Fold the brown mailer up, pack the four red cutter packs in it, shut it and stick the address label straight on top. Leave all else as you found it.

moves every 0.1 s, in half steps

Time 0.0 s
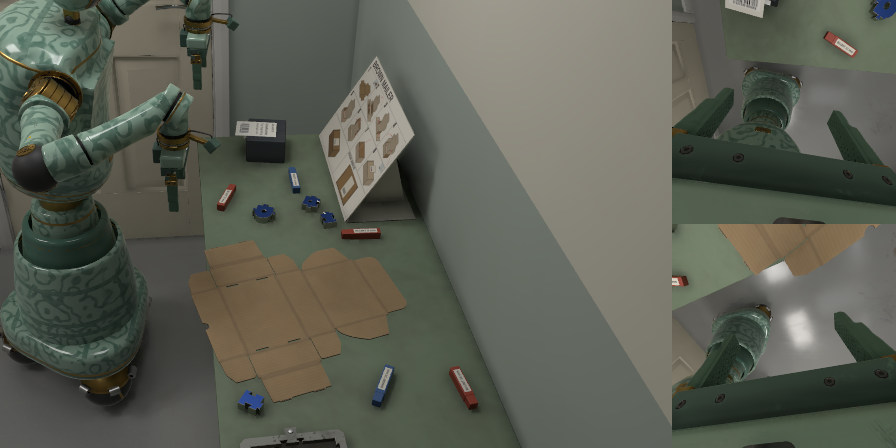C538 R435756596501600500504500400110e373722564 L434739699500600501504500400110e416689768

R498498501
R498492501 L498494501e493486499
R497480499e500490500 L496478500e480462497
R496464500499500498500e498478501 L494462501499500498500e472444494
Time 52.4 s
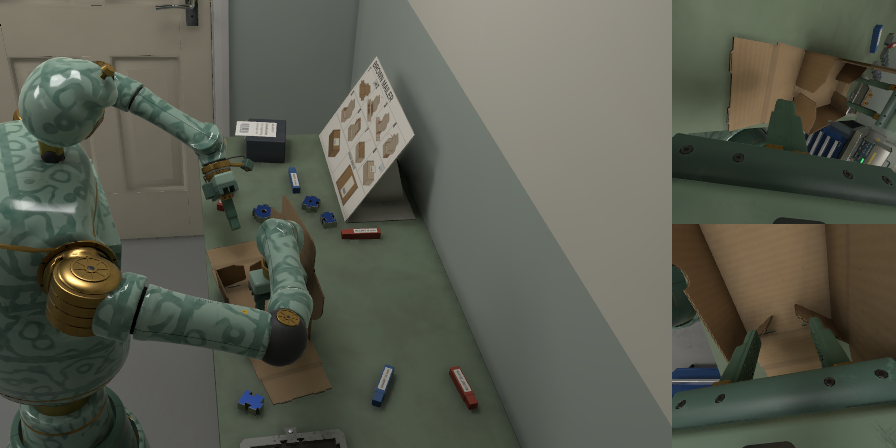C538 R493794543499600501592501539057e498732470 L464792611536571440527430434000e381722654

L503500496
L504500495
hold
hold
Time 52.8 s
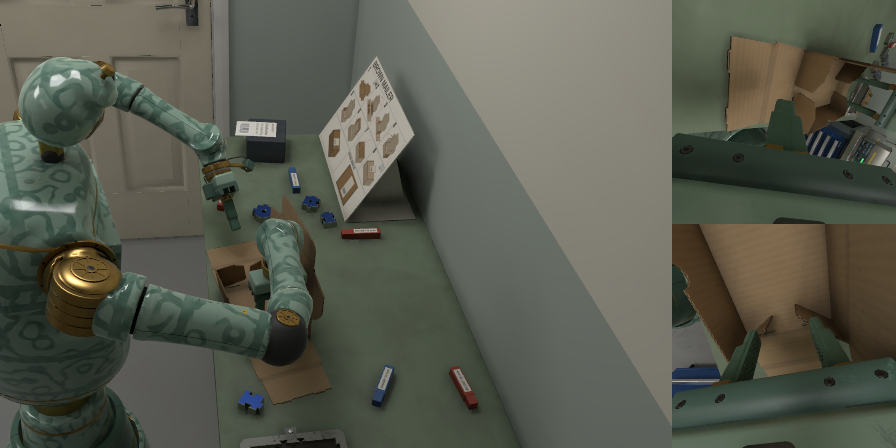C538 R493794543499600501592501539057e498732470 L465792610536571440527430434000e381722654

L502500499
hold
R504528491499500498500 L498510508514502509500
R507528492499500494500 L488526524537502523500
R507530492501500493497 L483536536553502531500
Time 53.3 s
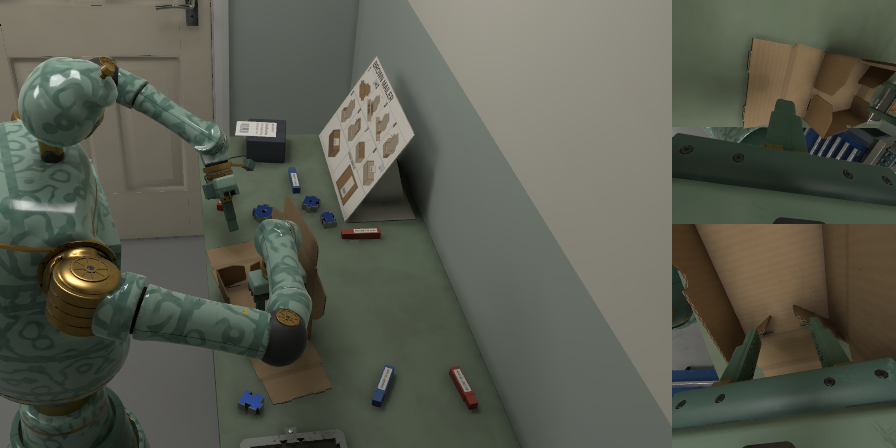C538 R494794543503600502592497539057e498732470 L462795614527584454533447422000e383720654

R505530493502500492500 L481538542559504534500
R505530493502500492500 L485544535560502536500
R505530493501500493500 L492556520560500536500
R504530491500500496496 L498554510546500528500
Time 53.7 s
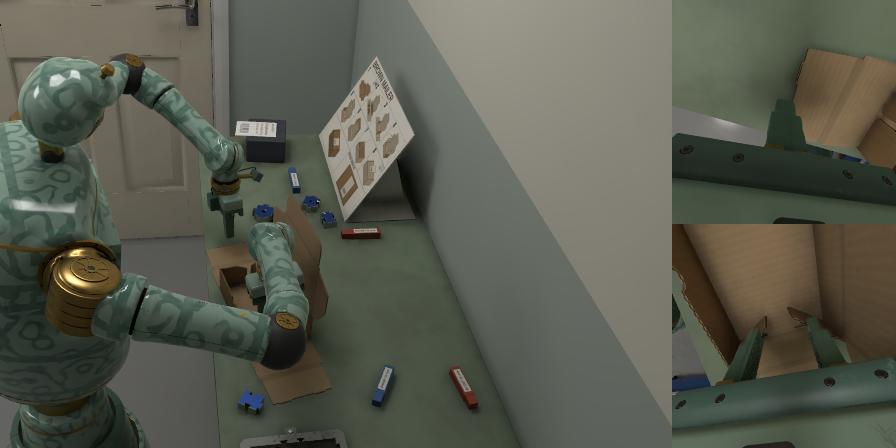C538 R494795543509599505592490538046e498733469 L460806620503600494539493408000e400714651

L502536504523502513500
R503502501500500500500 L500486496490500494500
hold
hold
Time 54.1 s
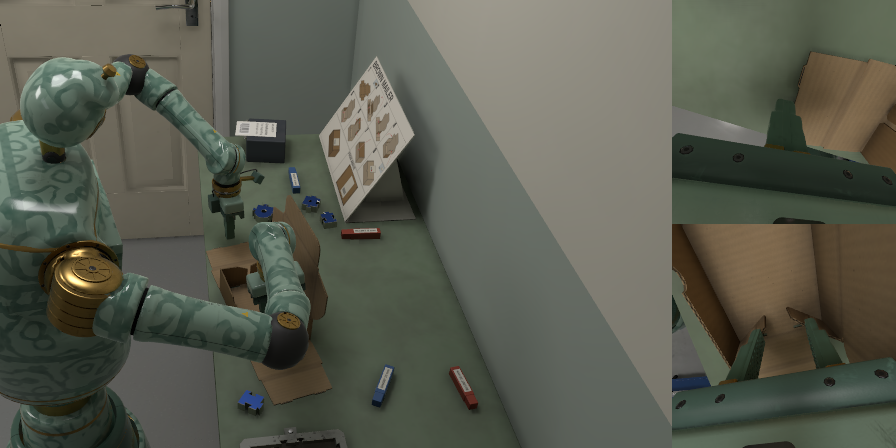C538 R495794543509599505592490538048e498733469 L460806620504600493539492408000e401714650

hold
hold
hold
R499508498 L499508503507500505500
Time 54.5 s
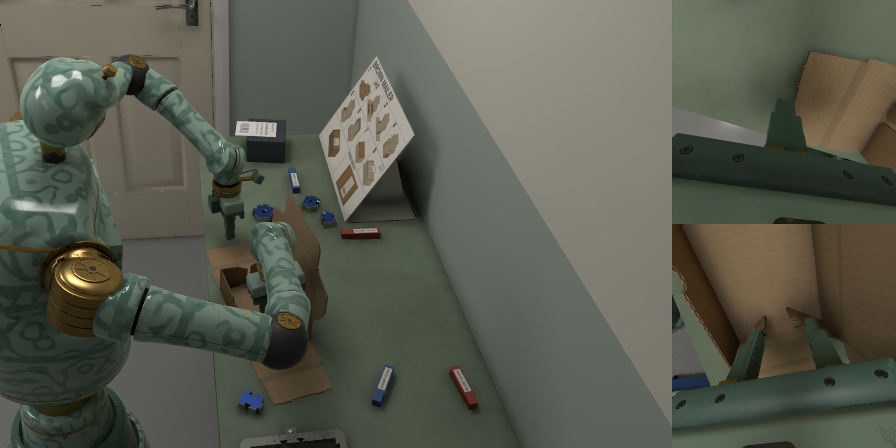C538 R495794543509599505592490538048e498733469 L460806620504600493539493408000e401714650

R499510498 L499516503514500509500
R499514498 L500520500511500508500
R499516498 L499518498
R501518497 L501514497
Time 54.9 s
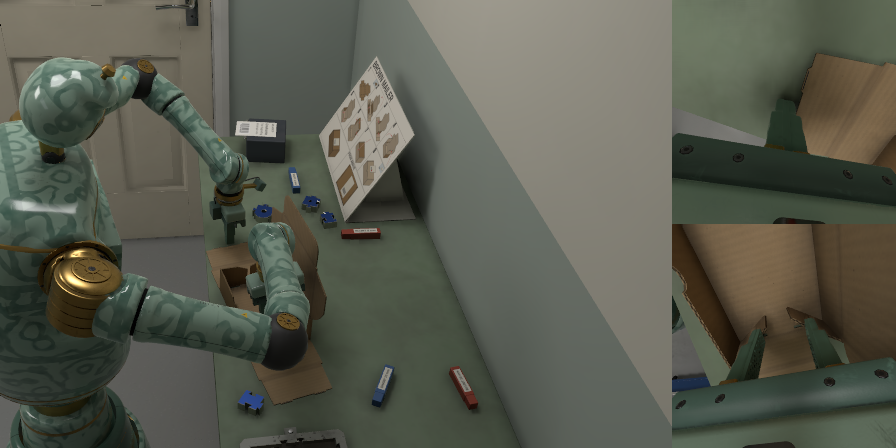C538 R495795543509599505592490538047e498733469 L459810620499600500539500408000e406715648

R501520497 L502510499
L502506499
R501522497
hold
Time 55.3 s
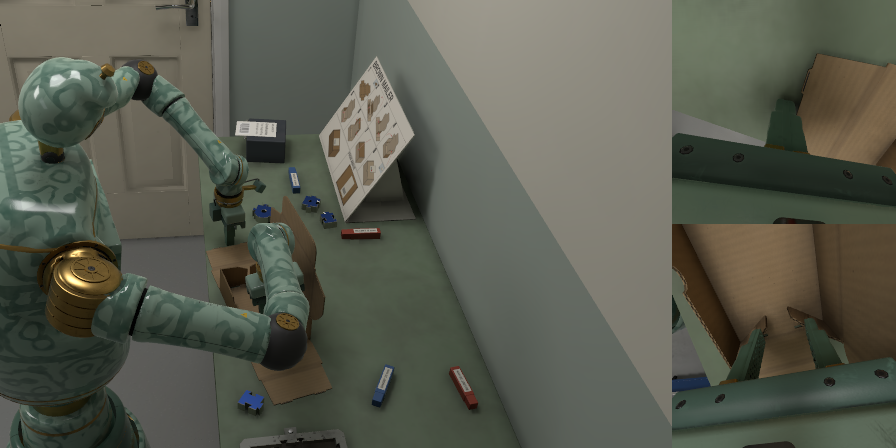C538 R494795543509599505592490538047e498733469 L459810620500600500539500408000e406716648

hold
R504522498500500500500 L502502495
R504522498501500497504 L502502492
R505522497503500496500 L505502488
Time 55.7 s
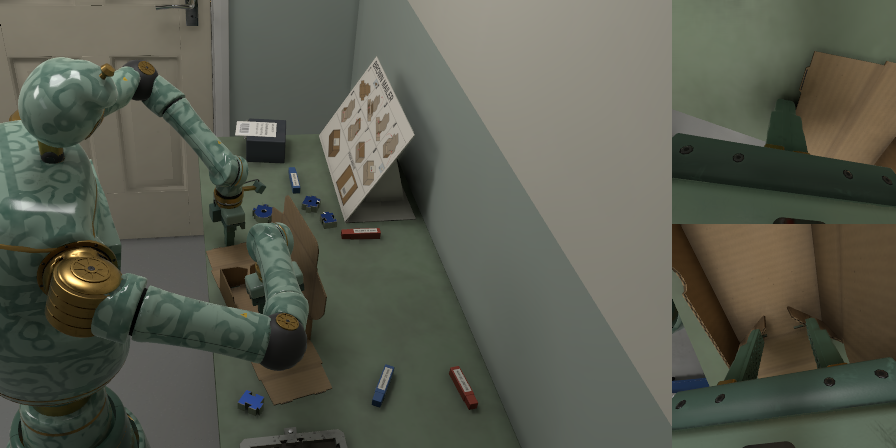C538 R495795543511599506592488538051e498733469 L459810619499600500539500408000e407716648

R505524497503500496500 L506502490
L505502493
L504502495
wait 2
L504496495
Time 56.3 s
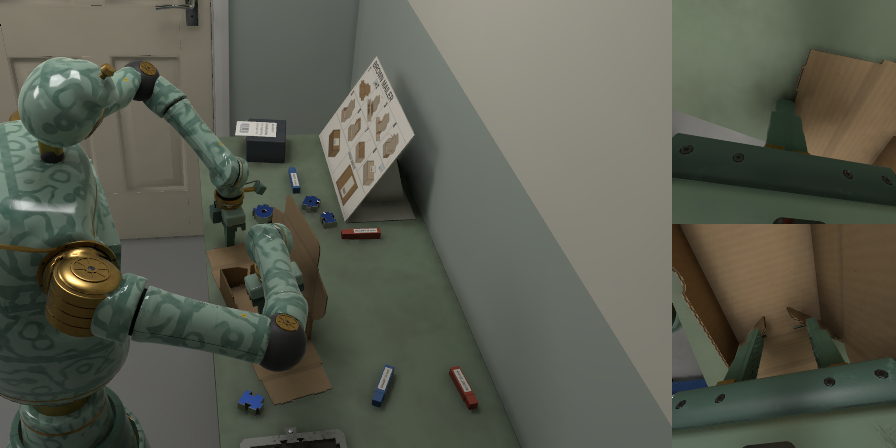C538 R495795543511599506591487539051e498733468 L460810618499600500540501408000e408716647

L504490495
L504482495
L506476494496500497500
L505472493486500491500
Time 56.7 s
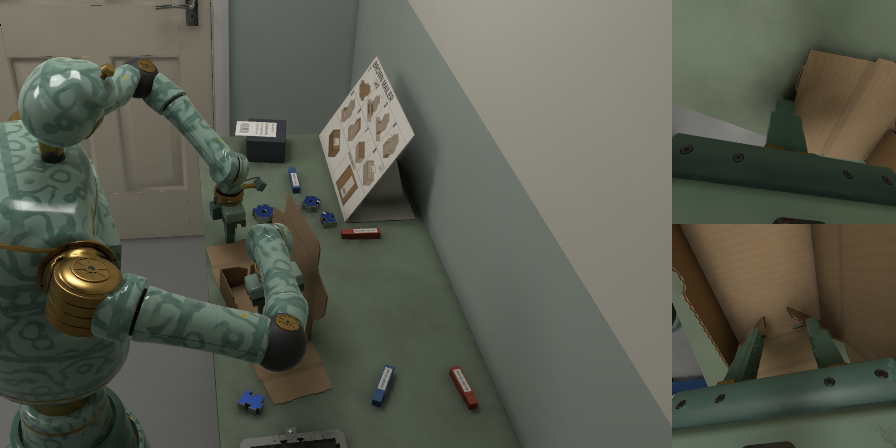C538 R495795543511599506591487539051e498733468 L460807618500600500539500408000e407714648

L507472492475500486500
L507474492461498478500
L507476492454498472500
L506484494459498474500
